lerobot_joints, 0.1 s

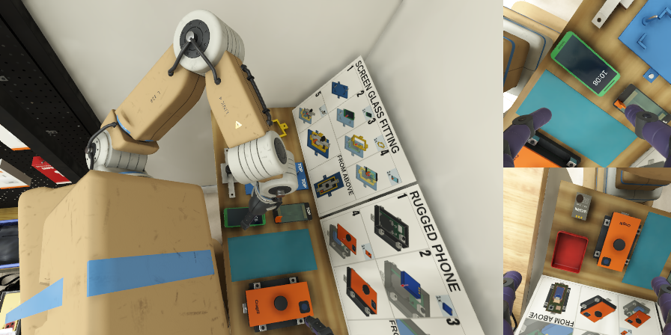R joints 168 21 -117 105 -84 67 70, 275 -211 303, 0 0 -100, 0 100 0, 126, tips 0 -74 146, 0 74 147. L joints 138 11 -104 115 -65 37 44, 303 104 141, 0 0 -100, 89 46 0, 73, tips 0 46 146, 0 -44 147. Torso joints 418. Base. Camera 139 -48 792, 26 38 -89, 93 -36 12
{"right_j1.pos": 167.9, "right_j2.pos": 21.3, "right_j3.pos": -116.7, "right_j4.pos": 105.1, "right_j5.pos": -83.7, "right_j6.pos": 67.2, "right_j7.pos": 69.9, "right_grip.pos": 100, "right_thumb_x.pos": 0.0, "right_thumb_y.pos": -74.4, "right_thumb_z.pos": 146.1, "right_index_x.pos": 0.0, "right_index_y.pos": 73.6, "right_index_z.pos": 146.7, "left_j1.pos": 137.7, "left_j2.pos": 11.1, "left_j3.pos": -104.2, "left_j4.pos": 115.4, "left_j5.pos": -65.2, "left_j6.pos": 37.2, "left_j7.pos": 44.2, "left_grip.pos": 58, "left_thumb_x.pos": 0.0, "left_thumb_y.pos": 46.1, "left_thumb_z.pos": 146.1, "left_index_x.pos": 0.0, "left_index_y.pos": -44.0, "left_index_z.pos": 146.9, "t1.pos": 418.3, "forward.pos": 0.0, "left.pos": 0.0, "turn_left.pos": 0.0}

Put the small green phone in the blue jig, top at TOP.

{"right_j1.pos": 167.9, "right_j2.pos": 21.4, "right_j3.pos": -116.6, "right_j4.pos": 105.1, "right_j5.pos": -83.6, "right_j6.pos": 67.1, "right_j7.pos": 70.0, "right_grip.pos": 100, "right_thumb_x.pos": 0.0, "right_thumb_y.pos": -74.4, "right_thumb_z.pos": 146.1, "right_index_x.pos": 0.0, "right_index_y.pos": 73.6, "right_index_z.pos": 146.8, "left_j1.pos": 133.0, "left_j2.pos": 13.2, "left_j3.pos": -103.9, "left_j4.pos": 121.0, "left_j5.pos": -65.4, "left_j6.pos": 31.1, "left_j7.pos": 66.6, "left_grip.pos": 59, "left_thumb_x.pos": 0.0, "left_thumb_y.pos": 45.7, "left_thumb_z.pos": 145.5, "left_index_x.pos": 0.0, "left_index_y.pos": -45.1, "left_index_z.pos": 146.9, "t1.pos": 418.6, "forward.pos": 0.2, "left.pos": 0.0, "turn_left.pos": 0.0}
